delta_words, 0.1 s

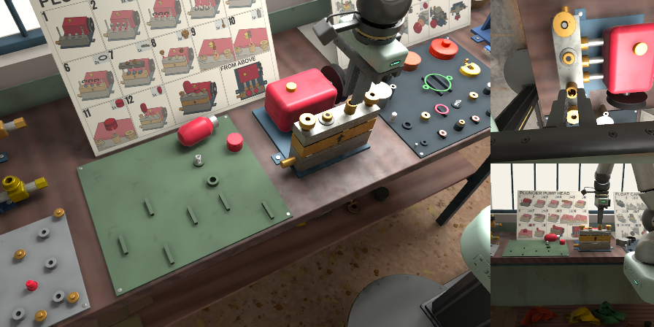R 192 473 502, -1 100 0, -45 -1 89, 13. Camera 621, 1 80 60, 100 -1 0

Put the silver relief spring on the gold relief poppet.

R left 30 up 12 near 4 tipaway 0
